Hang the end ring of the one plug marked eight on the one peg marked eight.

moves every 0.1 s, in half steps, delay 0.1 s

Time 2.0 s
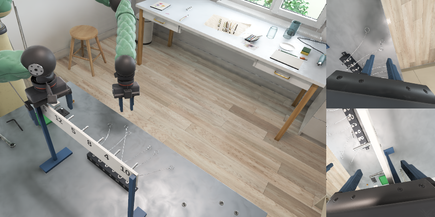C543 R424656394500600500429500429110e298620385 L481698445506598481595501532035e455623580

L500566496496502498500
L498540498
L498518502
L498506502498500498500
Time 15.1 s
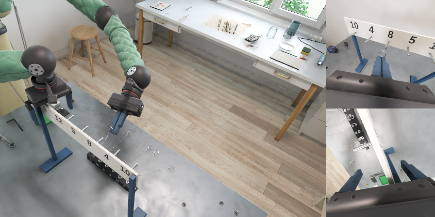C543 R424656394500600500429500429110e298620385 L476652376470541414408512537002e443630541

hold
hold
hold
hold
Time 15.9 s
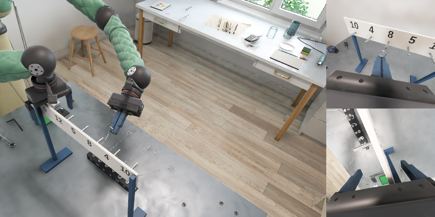C543 R424656394500600500429500429110e298620385 L476652376470541414408512537002e443630541

hold
hold
hold
hold
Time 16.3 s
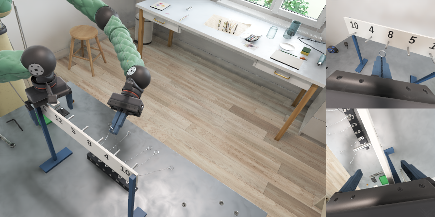C543 R424656394500600500429500429110e298620385 L476652376470541414408512537002e443630541

hold
L494496496
L492498494498500502500
L487502487496500504500
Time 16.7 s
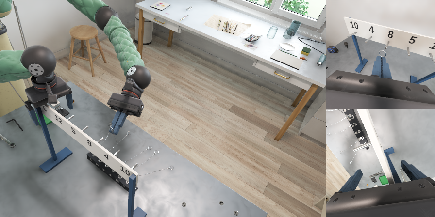C543 R424656394500600500429500429110e298620385 L476652375470541414408512537002e443630541

L483504483494500506500
L479504479492500506500
L479504479490498505500
L481502479492498504500
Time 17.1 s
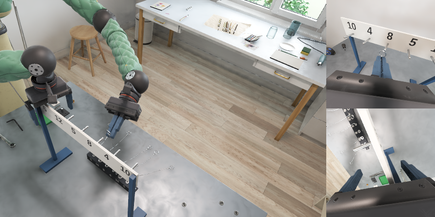C543 R424656394500600500429500429110e298620385 L474654372468536412408510537002e440634538

L479500479496500504500
L479498479
L479500479
L479500477
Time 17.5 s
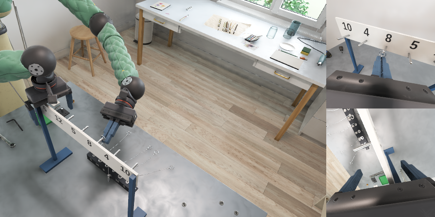C543 R424656394500600500429500429110e298620385 L470655367468532411407508536002e437636534

L481500479
L487498485
L490498491
hold
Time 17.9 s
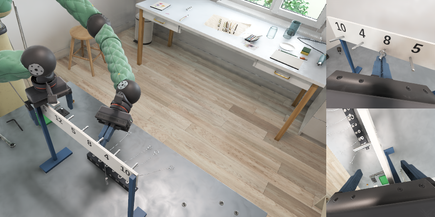C543 R424656394500600500429500429110e298620385 L467656363468532411407508536002e435636530

hold
hold
hold
hold
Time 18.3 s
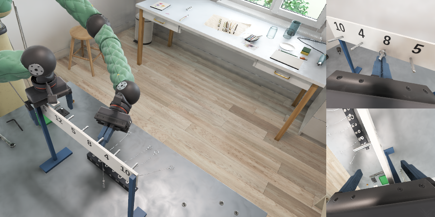C543 R424656394500600500429500429110e298620385 L467656362468532411407509536002e435636530

L496494500
hold
hold
hold
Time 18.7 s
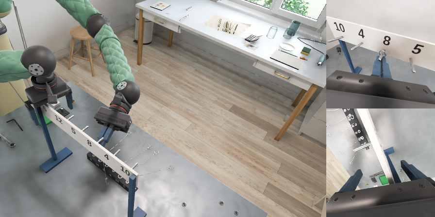C543 R424656394500600500429500429110e298620385 L467656362468532411407508536002e435636530

hold
hold
hold
hold
